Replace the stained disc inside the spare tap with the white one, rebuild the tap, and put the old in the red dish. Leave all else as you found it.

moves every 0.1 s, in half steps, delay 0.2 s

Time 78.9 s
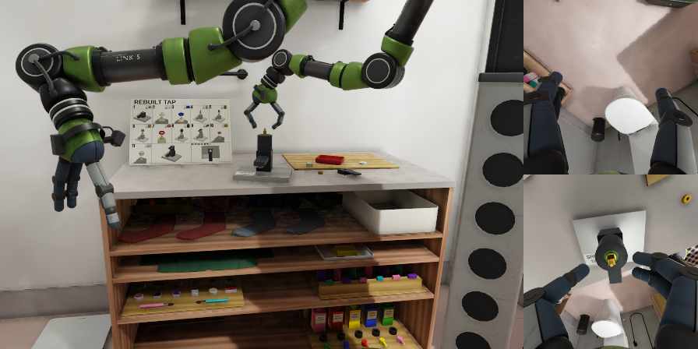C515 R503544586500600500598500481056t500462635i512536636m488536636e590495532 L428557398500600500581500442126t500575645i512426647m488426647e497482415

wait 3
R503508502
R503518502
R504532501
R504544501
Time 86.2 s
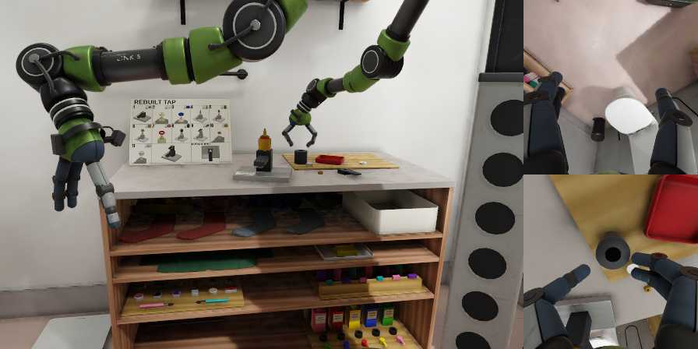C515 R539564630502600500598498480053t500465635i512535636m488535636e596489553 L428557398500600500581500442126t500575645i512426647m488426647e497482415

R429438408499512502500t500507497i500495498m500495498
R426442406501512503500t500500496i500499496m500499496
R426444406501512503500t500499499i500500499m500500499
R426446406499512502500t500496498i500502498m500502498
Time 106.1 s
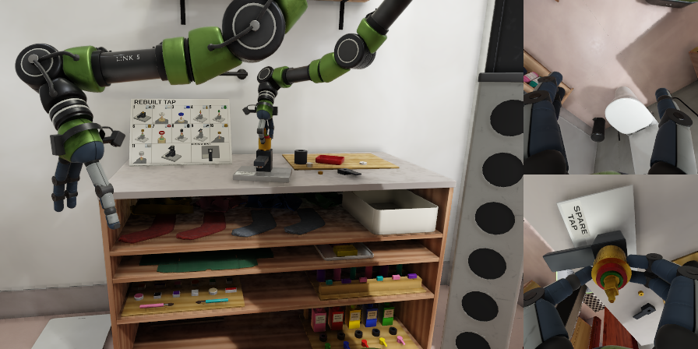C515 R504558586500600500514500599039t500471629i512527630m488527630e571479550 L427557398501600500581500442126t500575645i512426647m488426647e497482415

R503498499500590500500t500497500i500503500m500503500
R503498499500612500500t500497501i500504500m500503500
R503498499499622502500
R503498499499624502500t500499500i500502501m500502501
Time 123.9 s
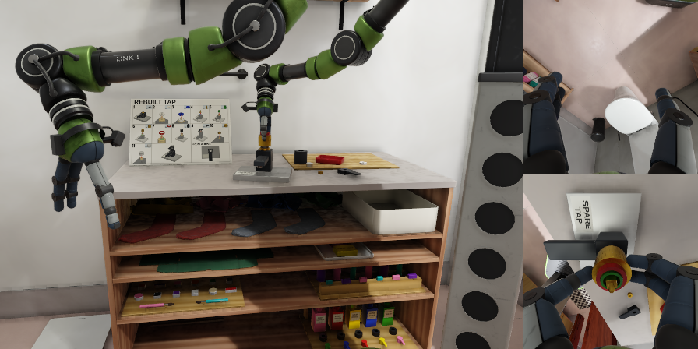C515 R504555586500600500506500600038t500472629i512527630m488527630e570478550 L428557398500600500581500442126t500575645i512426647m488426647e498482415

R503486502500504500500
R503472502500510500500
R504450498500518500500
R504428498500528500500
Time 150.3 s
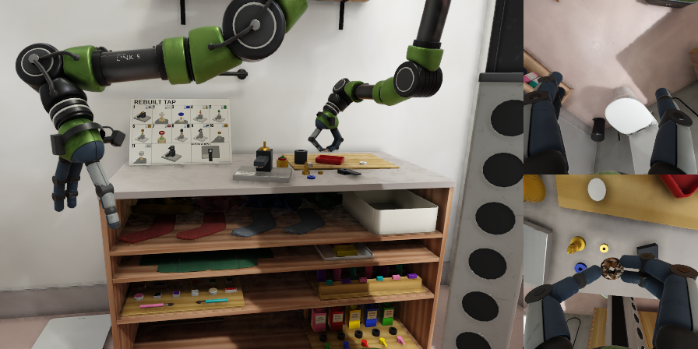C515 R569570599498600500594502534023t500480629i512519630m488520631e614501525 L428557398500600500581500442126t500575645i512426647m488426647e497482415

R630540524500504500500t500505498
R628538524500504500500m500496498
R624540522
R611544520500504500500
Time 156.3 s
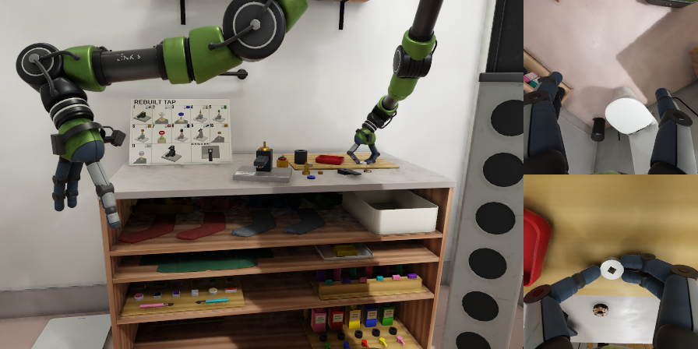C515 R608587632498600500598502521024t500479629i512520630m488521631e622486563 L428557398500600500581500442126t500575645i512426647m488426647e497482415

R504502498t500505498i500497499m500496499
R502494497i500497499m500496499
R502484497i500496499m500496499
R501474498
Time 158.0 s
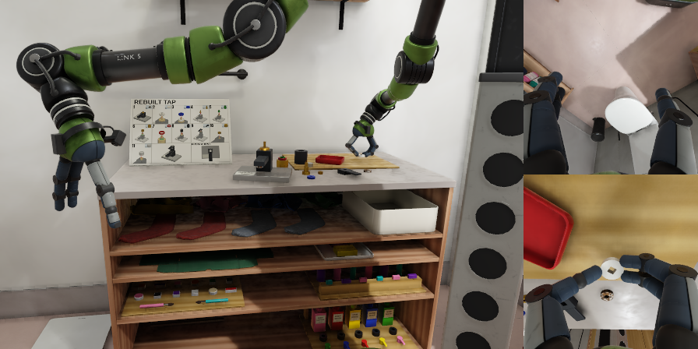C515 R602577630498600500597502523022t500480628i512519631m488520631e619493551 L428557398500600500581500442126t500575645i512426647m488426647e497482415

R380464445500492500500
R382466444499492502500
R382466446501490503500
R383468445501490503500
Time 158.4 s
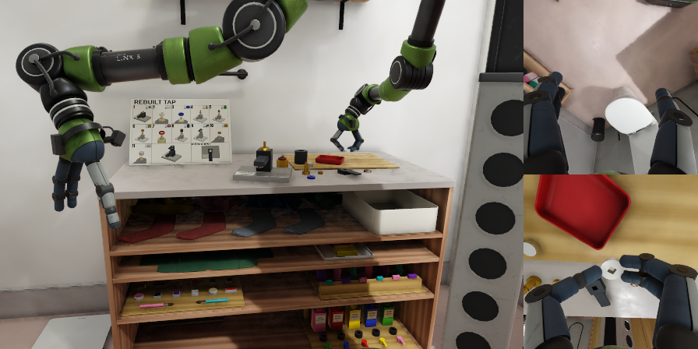C515 R580570620499600500596501528022t500480628i512519631m488520631e614497542 L428557398500600500581500442126t500575645i512426647m488426647e497482415

R380466445502490501500
R380468445500492500500
R380466445500492500500
R382466446499492502500
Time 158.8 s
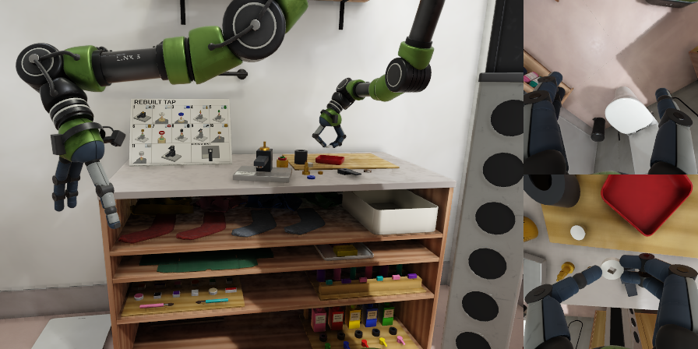C515 R560565611499600500594501533022t500480628i512519631m488520631e609498537 L428557398500600500581500442126t500575645i512426647m488426647e497482415

R382466446499490502500
R382466446499490502500t500504499i500495498
R382466446499490502500
R382466446500492500500
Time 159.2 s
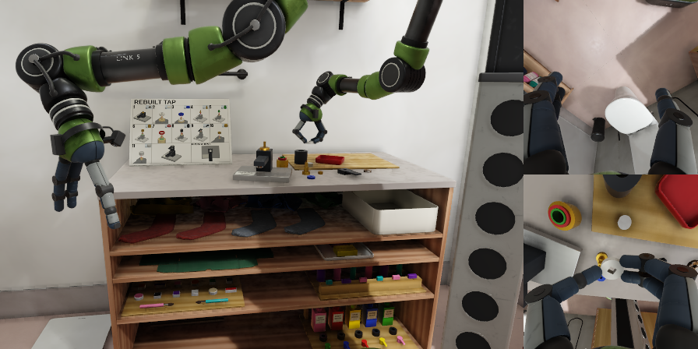C515 R542560603499600500593501537022t500480628i512519631m488520631e603497536 L428557398500600500581500442126t500575645i512426647m488426647e497482415

R382466446502492501500
R383468445500492500500
R387472450499492502500
R403484455499492502500
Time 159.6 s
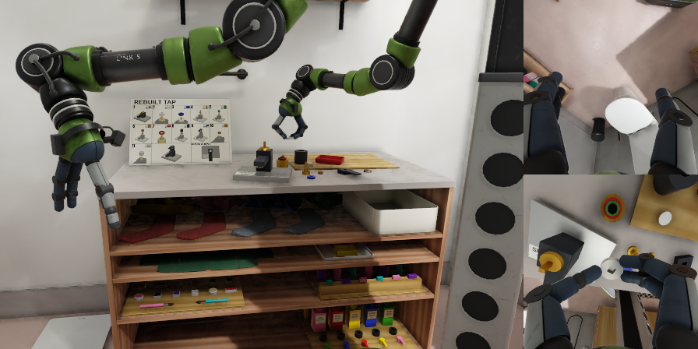C515 R522554594499600500591501542022t500480629i512519630m488520630e595495537 L428557398500600500581500442126t500575645i512426647m488426647e497482415

R420500464
R449514476501496503500
R473522487
R492518494
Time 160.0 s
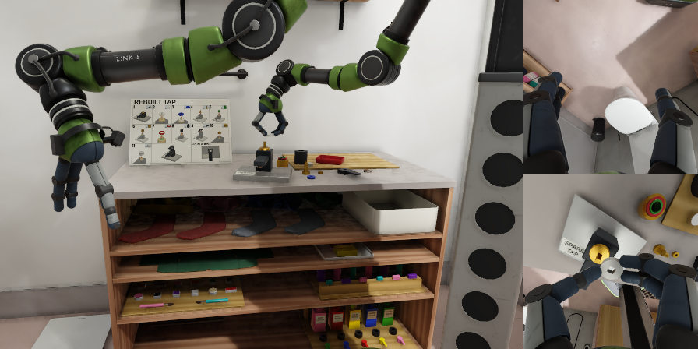C515 R504553586499600500589501546022t500480629i512519630m488520630e587492538 L427557398500600500581500442126t500575645i512426647m488426647e497482415

hold
hold
hold
hold
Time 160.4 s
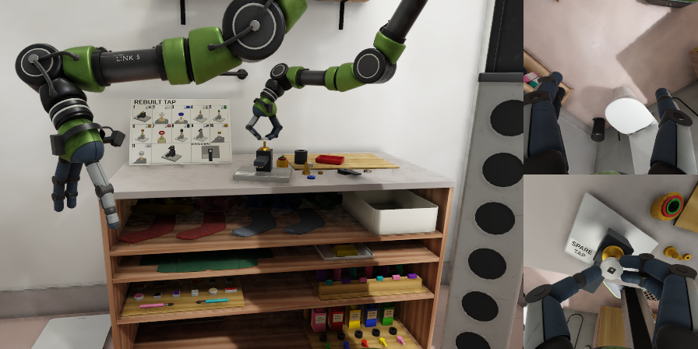C515 R503555586498600500589502546022t500480629i512519630m488520630e586492539 L428557398500600500581500442126t500575645i512426647m488426647e497482415

hold
R504500501
hold
hold
R503498502
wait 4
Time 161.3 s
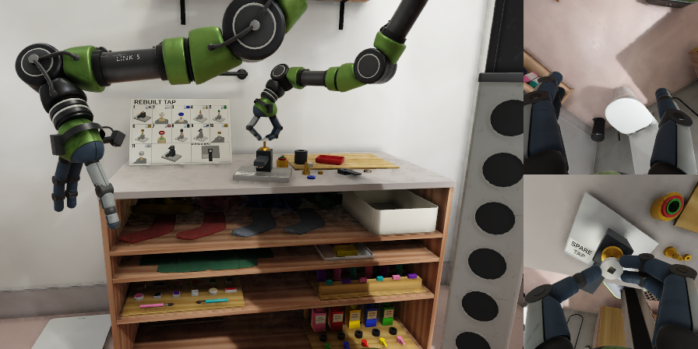C515 R503556586498600500589502546022t500480629i512519630m488520630e586492539 L428557398500600500581500442126t500575645i512426647m488426647e497482415

hold
R504500501499500502500
R504504501497500505500
R504506501
R504508501
R503508499
R503508499
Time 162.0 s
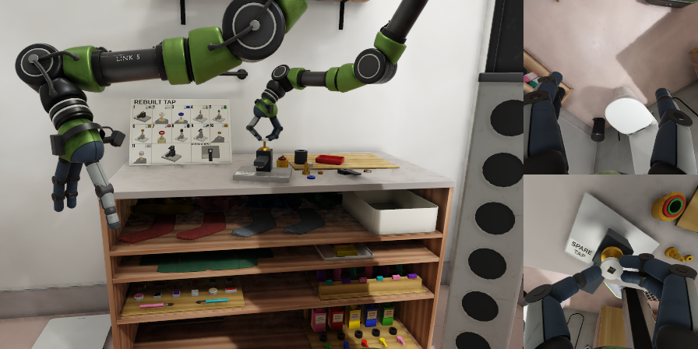C515 R503556586496600499589504546022t500480629i512519630m488520630e587492539 L428557398500600500581500442126t500575645i512426647m488426647e497482415

hold
hold
hold
hold
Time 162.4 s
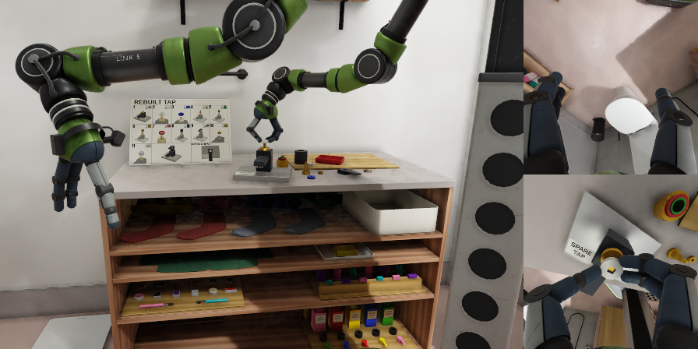C515 R503558586496600499589504546022t500480629i512519630m488520630e587492539 L428557398500600500581500442126t500575645i512426647m488426647e497482415

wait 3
R504504501
R504510501
R503516499
R502518501
R502516501
R503516499t500504499i500497498m500497499
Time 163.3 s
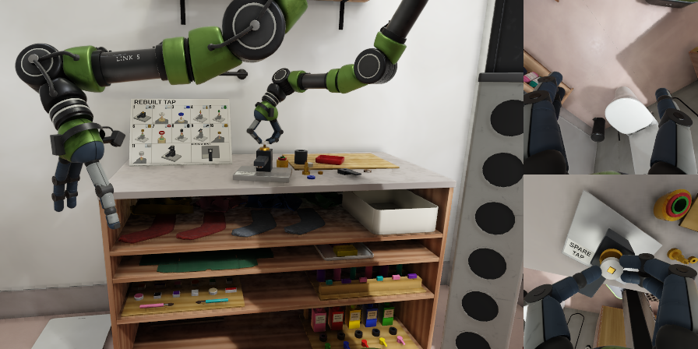C515 R503560586496600499589504546022t500480629i512519630m488520630e586491539 L428557398500600500581500442126t500575645i512426647m488426647e497482415

R503510499t500501500i500499500m500499500
R503506499t500499500i500501500m500501500
Rt500498500i500502500m500502500
Rt500496500i500504500m500504500
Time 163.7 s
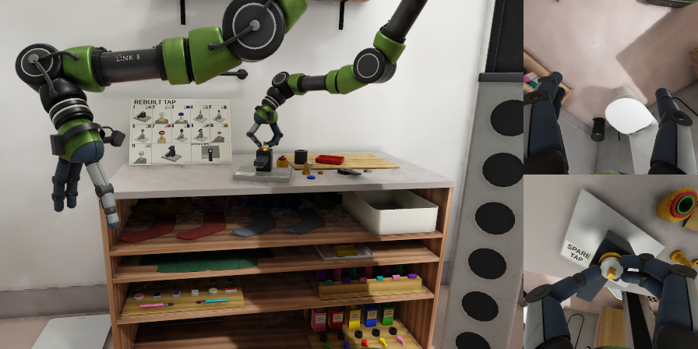C515 R503562586496600499589504546023t500479629i512519631m488520631e586491539 L428557398500600500581500442126t500575645i512426647m488426647e497482415

Rt500495500i500505500m500505500
Ri500505500m500505500
Rm500505501
Rm500503501
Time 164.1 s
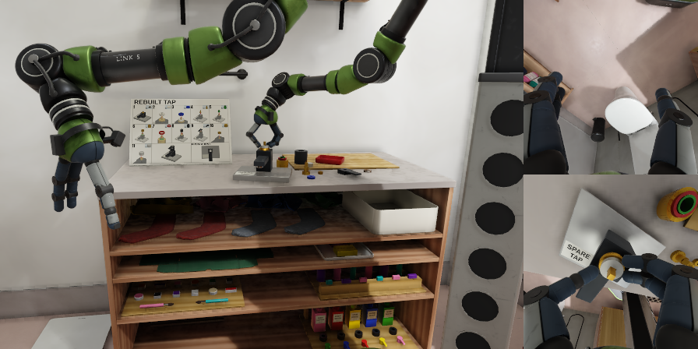C515 R503562586496600499589504546032t500474629i512524630m488524630e586491539 L428557398500600500581500442126t500575645i512426647m488426647e497482415

R502492501m500501500
R502480501m500499500
R504456501
R508428498
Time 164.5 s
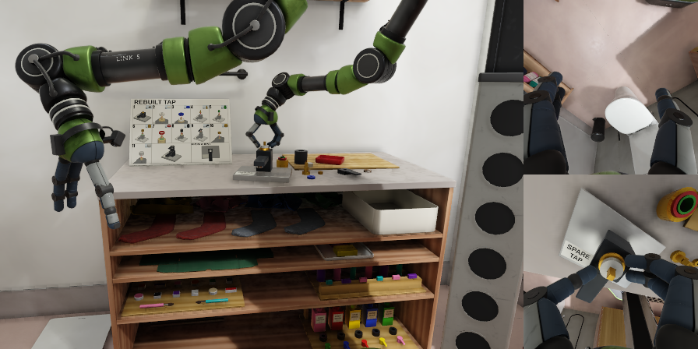C515 R503561586496600499589504546035t500474629i512525630m488526631e586491539 L428557398500600500581500442126t500575645i512426647m488426647e497482415

R532430495500498500500t500502500i500499500
R568462487t500504498i500497499m500498499
R600510482t500501500i500499500m500499500
R614548479501498498500
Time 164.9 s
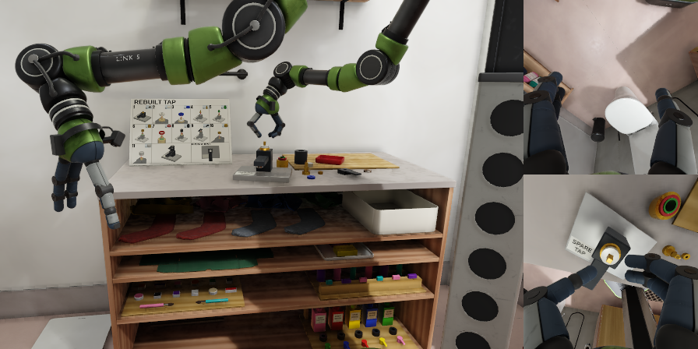C515 R509552585496600499588504547031t500476629i512524630m488525630e590494537 L427557398501600500581500442126t500575645i512426647m488426647e497482415

R616570481t500498501
R613580481499496497500
R609584481
R606586481
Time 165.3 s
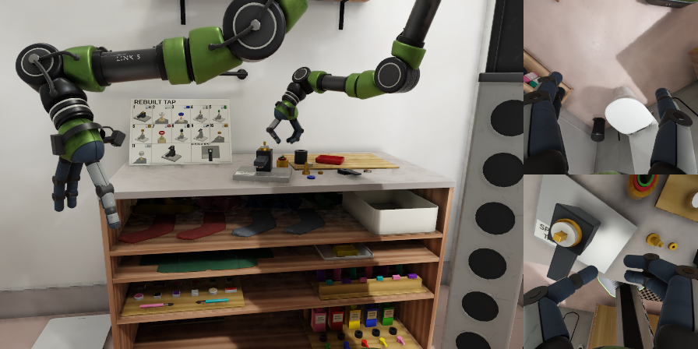C515 R526561582497600499588503548033t500475629i512524630m488525631e603499528 L428557398500600500581500442126t500575645i512426647m488426647e497482415

R596586482
R580582483501498498500
R558570488
R535556494
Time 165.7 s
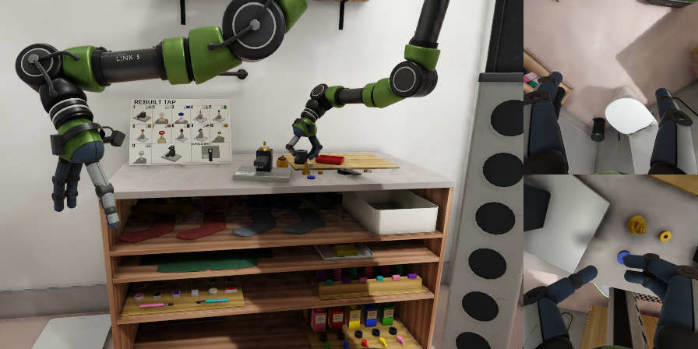C515 R542576579497600498587503549033t500474629i512524630m488525631e611501522 L428557398500600500581500442126t500575645i512426647m488426647e497482415

R517538499
hold
R503508499
hold
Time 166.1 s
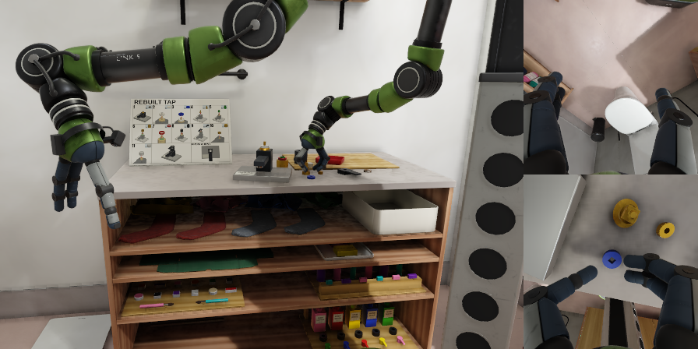C515 R546583578498600499587502549033t500474629i512524630m488525631e612501521 L428557398500600500581500442126t500575645i512426647m488426647e497482415

hold
hold
hold
hold
hold
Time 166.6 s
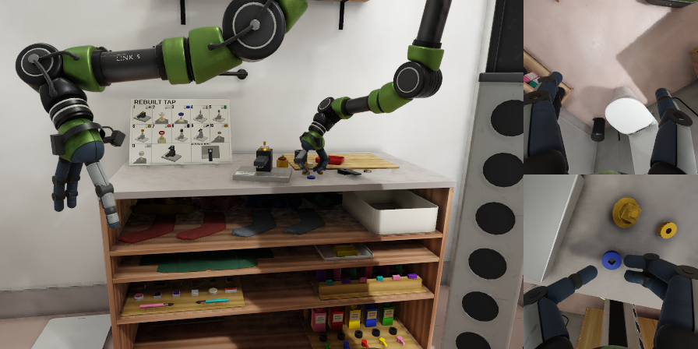C515 R546584578498600499587502549033t500474629i512524630m488525631e612501521 L428557398500600500581500442126t500575645i512426647m488426647e497482415

R502506501
R502514501
R502522501
R502526501
R502524501
R503520499t500504500i500496500m500496500
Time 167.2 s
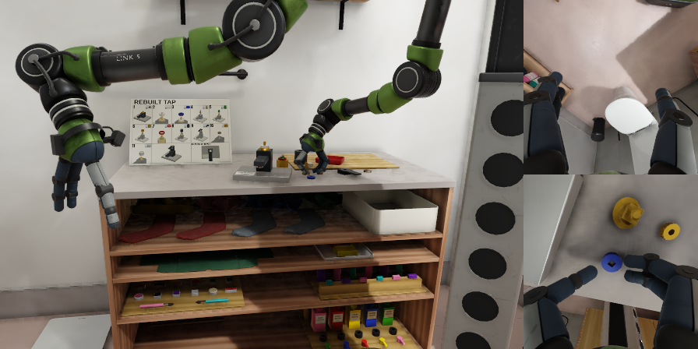C515 R546587578498600499587502549033t500474629i512524630m488525631e611501522 L428557398500600500581500442126t500575645i512426647m488426647e497482415

R503512499t500505500m500495500
R503508499t500505500i500496500m500495500
R503504499t500502500i500499500m500498500
Rt500502499i500499500m500499499
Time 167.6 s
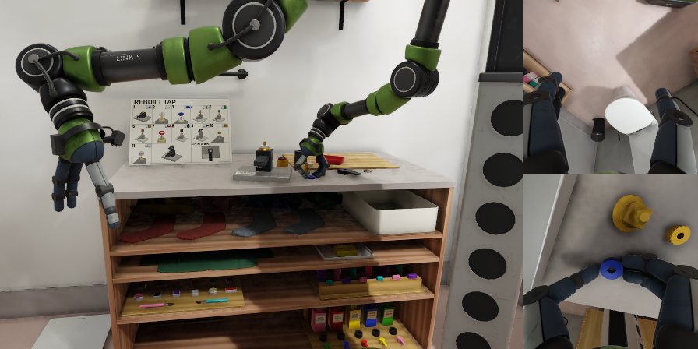C515 R546589578498600499587502549026t500478629i512521630m488521631e610501523 L428557398500600500581500442126t500575645i512426647m488426647e497482415

Rt500504498i500498499m500497498
Rt500505498i500497499
R503494499m500496499
R503484499i500497499
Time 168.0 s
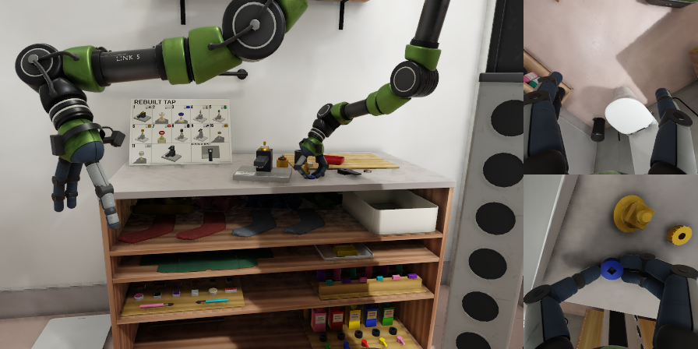C515 R546589578498600499587503549023t500479628i512520630m488520630e610501523 L428557398500600500581500442126t500575645i512426647m488426647e497482415

R503474499
R503470499m500495499
R503478499t500504499m500495498
hold
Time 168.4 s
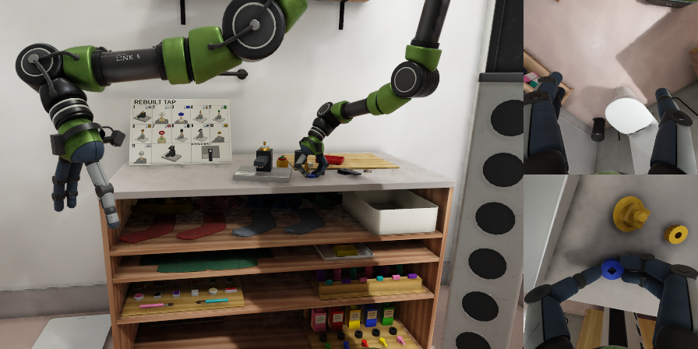C515 R546587578498600499587502549023t500480628i512519630m488520630e611501522 L428557398500600500581500442126t500575645i512426647m488426647e497482415

hold
hold
hold
hold
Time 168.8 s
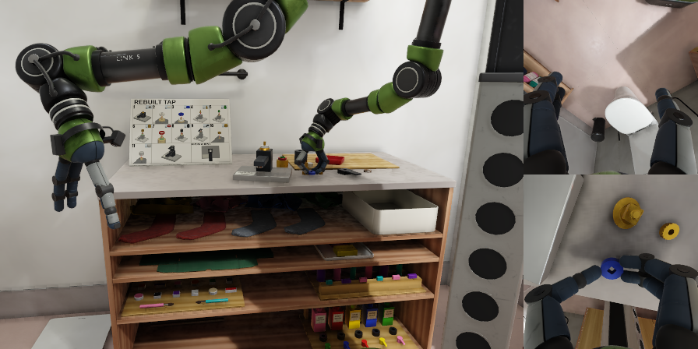C515 R546585578498600499587502549022t500480629i512519630m488520631e611501522 L428557398500600500581500442126t500575645i512426647m488426647e497482415

R502486501
R497470501
R479446503500498500500
R457426507498494499500
R428414515498492499500
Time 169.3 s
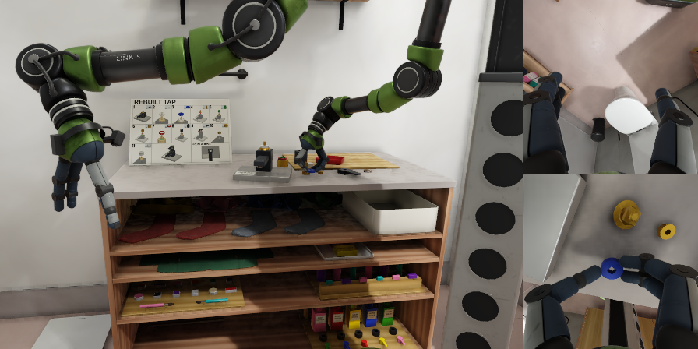C515 R545581578498600499587502549022t500480629i512519630m488520631e612501521 L428557398500600500581500442126t500575645i512426647m488426647e497482415

R407412518498490499500
R394416519497488498500
R387420519497488498500
R385424522497488498500
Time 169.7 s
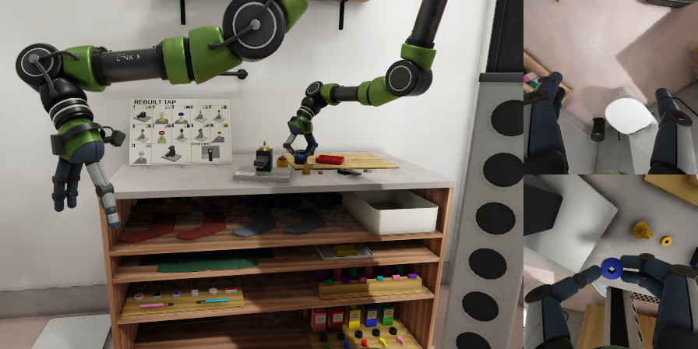C515 R529565582499600498584502555022t500480629i512519630m488520631e604499528 L428557398500600500581500442126t500575645i512426647m488426647e497482415

R386428521498488499500
R396442520498488499500
R411460515498490499500
R438488510
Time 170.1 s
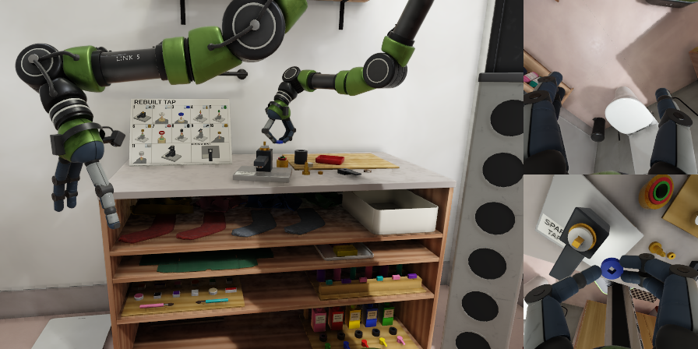C515 R512555585501600497580501560022t500480629i512519630m488520631e589493538 L427557398500600500581500442126t500575645i512426647m488426647e497482415

R467508507
R489514502
R499508502
R502502501
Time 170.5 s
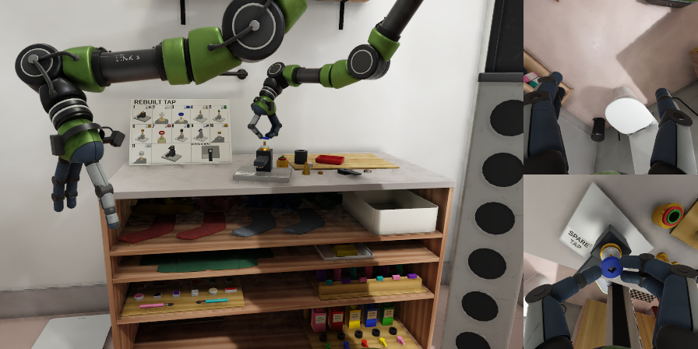C515 R503555586502600496579501562022t500480629i512519630m488519630e582488543 L427557398501600500581500442126t500575645i512426647m488426647e497482415

hold
hold
hold
hold
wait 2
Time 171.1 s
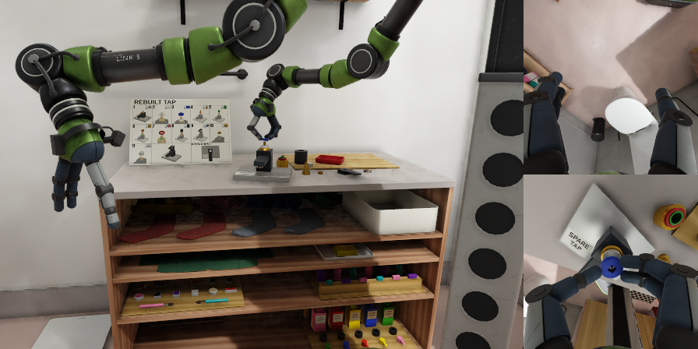C515 R503555586501600496579501562022t500480629i512519630m488519630e582488543 L428557398500600500581500442126t500575645i512426647m488426647e497482415

R503498499502500497500
R503498499506502492500
R501496498509502487500
R501496498511504483500
R501496498513504484500
R503496499512504486500i500496499m500495498
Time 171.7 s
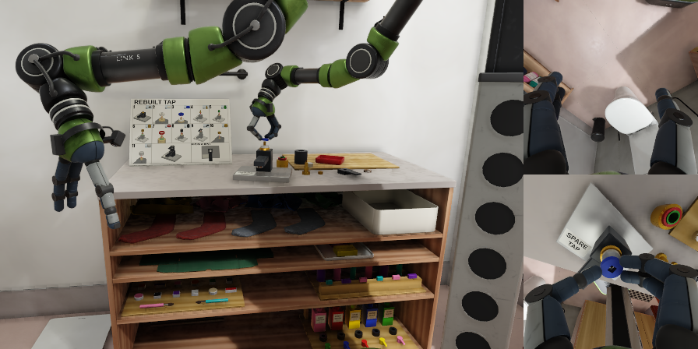C515 R503555586506600499579495561022t500480629i512519630m488519630e580487542 L428557398500600500581500442126t500575645i512426647m488426647e497482415

hold
hold
R503498499501500498500
hold
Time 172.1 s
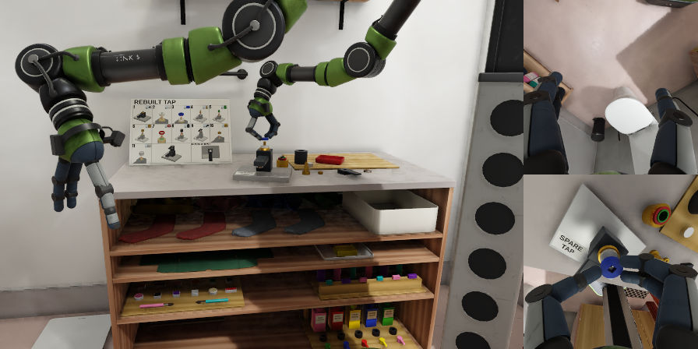C515 R503555586513599505580486559022t500480629i512519630m488519630e579487542 L427557398500600500581500442126t500575645i512426647m488426647e497482415

R503500499
hold
hold
hold
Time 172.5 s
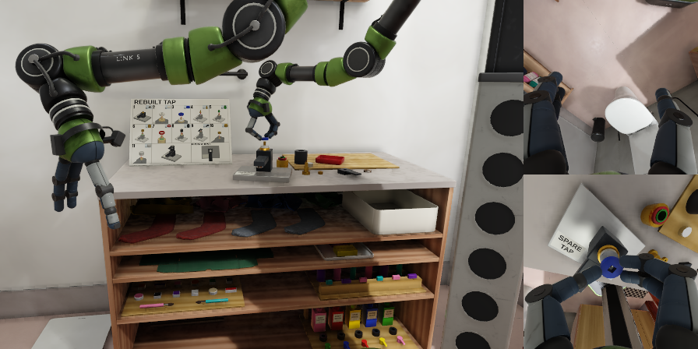C515 R503555586514599505580485559022t500480629i512519630m488519630e578487542 L428557398500600500581500442126t500575645i512426647m488426647e497482415

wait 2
R504502501503500502500
R504504501506500502500
R503506499506500502500
R503506499
R503508499
R503508499
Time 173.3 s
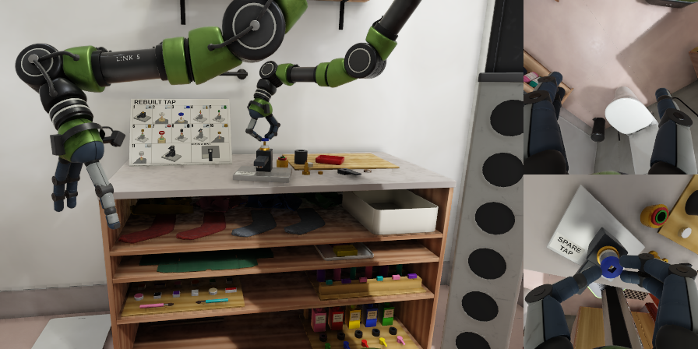C515 R503556586513599508580484558022t500480629i512519630m488519630e579488540 L428557398500600500581500442126t500575645i512426647m488426647e497482415

hold
hold
hold
hold
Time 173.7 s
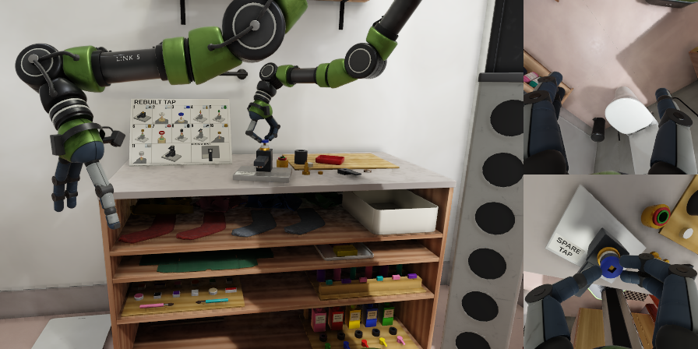C515 R503557586513599508580484558022t500480629i512519630m488519630e579488540 L428557398500600500581500442126t500575645i512426647m488426647e497482415

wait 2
R504504501
R504510501
R503512499
R502512501t500503499m500496498
R502508501t500501500i500499500m500499500
R502506501t500499500i500501500m500501500
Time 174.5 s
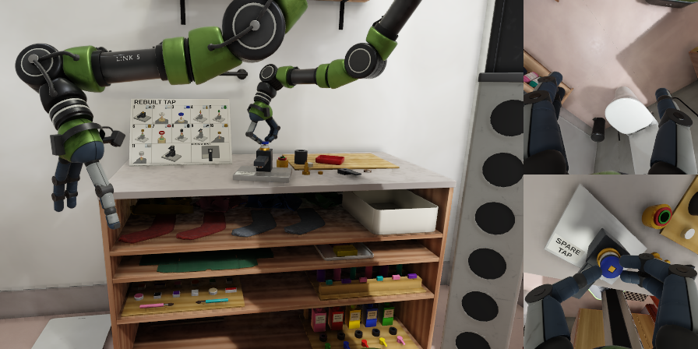C515 R503559586513599508580484558022t500480629i512519630m488519630e579488541 L428557398500600500581500442126t500575645i512426647m488426647e497482415

Rt500498500i500502500m500502500
Rt500496500i500504500m500504500
Rt500495500i500505500m500505500
Ri500504500
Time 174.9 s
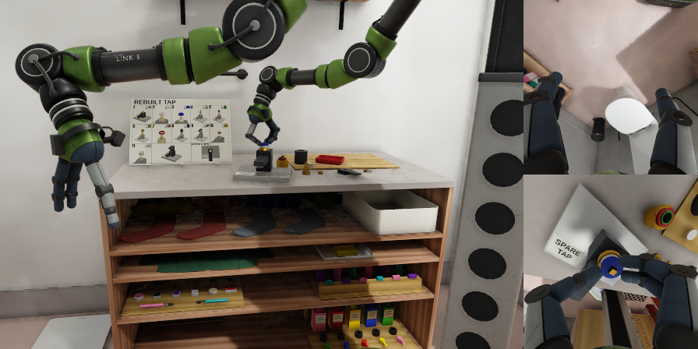C515 R503560586513599508580484558026t500478629i512521631m488521631e579487541 L428557398500600500581500442126t500575645i512426647m488426647e497482415

Ri500503500
Rt500499500
R503492499
R504482501
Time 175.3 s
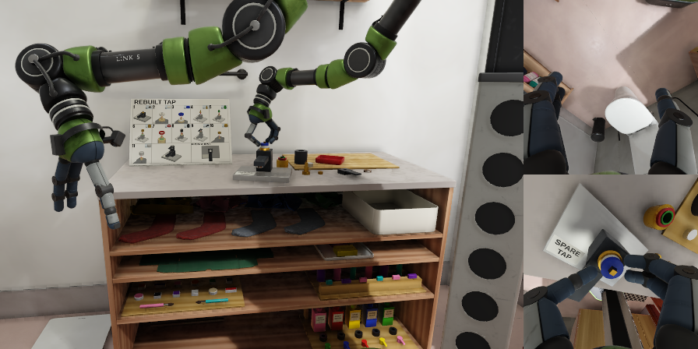C515 R503560586513599508580484558034t500474629i512525631m488525631e579487541 L428557398500600500581500442126t500575645i512426647m488426647e497482415

R512464500499498502500
R527446503499496502500
R554452509495492504500t500504501i500495500m500495500
R587480517494486506500
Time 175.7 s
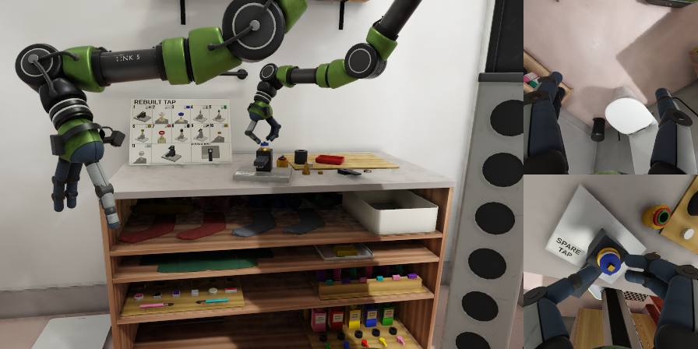C515 R504555586513599508579485559034t500474629i512525631m488525631e581489540 L427557398501600500581500442126t500575645i512426647m488426647e497482415

R613516524493482507500t500505500i500495500m500495500
R624540526492480509500t500501500i500499500m500499500
R625552525492480509500t500503498i500498499m500498499
R622558523492480509500t500501500i500499500m500499500
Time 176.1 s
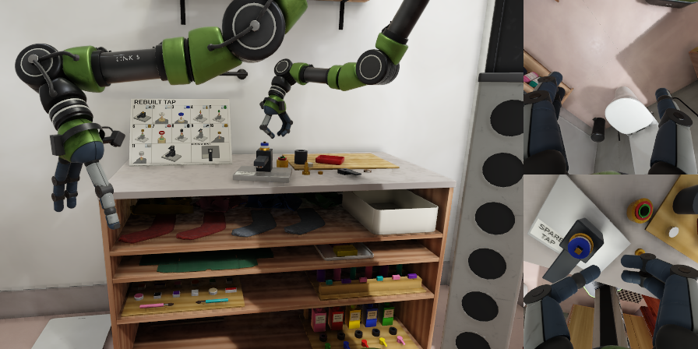C515 R520555590508600506574490566025t500479630i512520631m488520631e591494538 L428557398500600500581500442126t500575645i512426647m488426647e497482415

R610560522494482508500t500503499i500498499m500498499
R592562517496486507500t500505498i500496499m500496499
R566556512497490505500t500501500i500499500m500499500
R539550506t500501500i500499500m500499500
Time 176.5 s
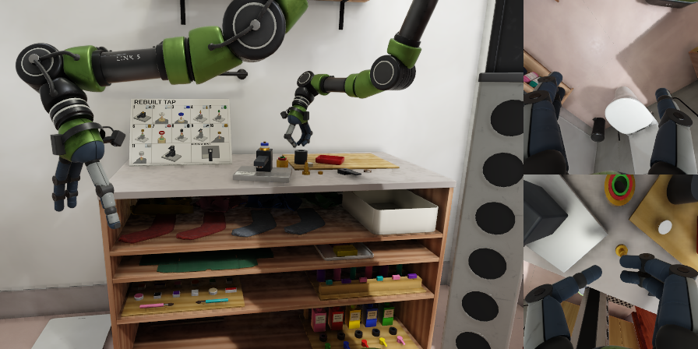C515 R538565593502600502567497574019t500482628i512518630m488518630e600497536 L428557398500600500581500442126t500575645i512426647m488426647e497482415

R519534503t500498502i500501501m500501501
hold
Rt500499501
hold
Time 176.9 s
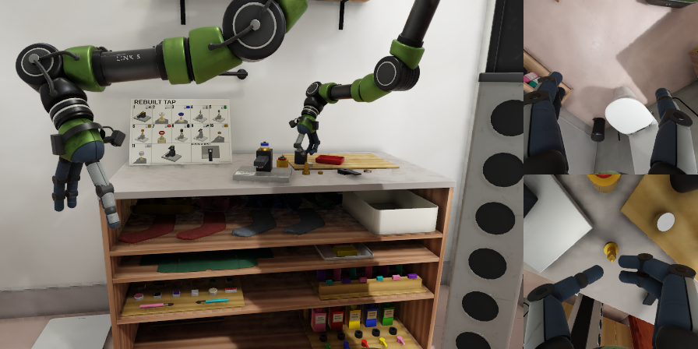C515 R543572594501600501565498576020t500481630i512518630m488518631e602497537 L428557398500600500581500442126t500575645i512426647m488426647e497482415

R503500499
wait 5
R503510499
R503522499
R500540500
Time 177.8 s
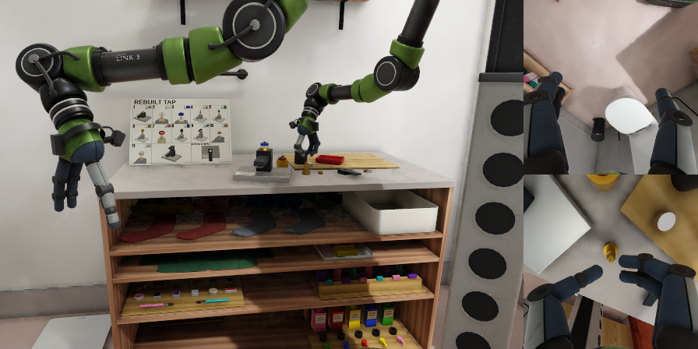C515 R543572594501600501565498576020t500481630i512518631m488518631e602497537 L428557398500600500581500442126t500575645i512426647m488426647e497482415

R500550500
R501554498
R503552499
R503540499
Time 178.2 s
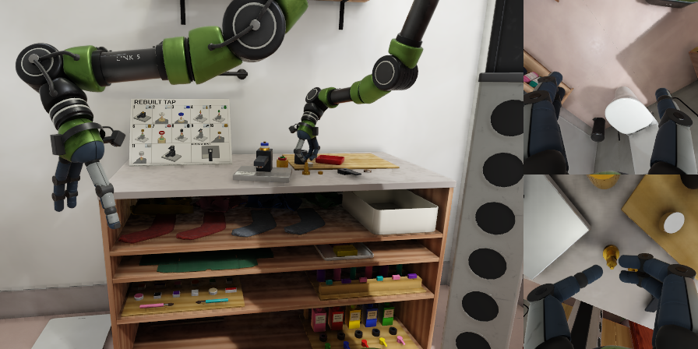C515 R543580594501600501565498576020t500481630i512518631m488518631e600496539 L428557398500600500581500442126t500575645i512426647m488426647e497482415

R503528499t500504500i500496500m500496500
R503516499t500505500i500495500m500495500
R502508501t500505500i500495500m500495500
Rt500505500i500495500m500495500
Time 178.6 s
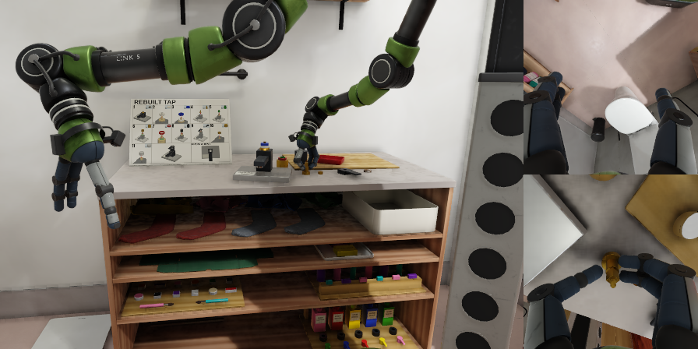C515 R543586594501600501565498576014t500484630i512516631m488515631e599495541 L428557398500600500581500442126t500575645i512426647m488426647e497482415

Rt500501500i500495500m500495500
Ri500495500m500500499
Rt500503498i500499499m500498498
Rt500506497i500499498m500497498
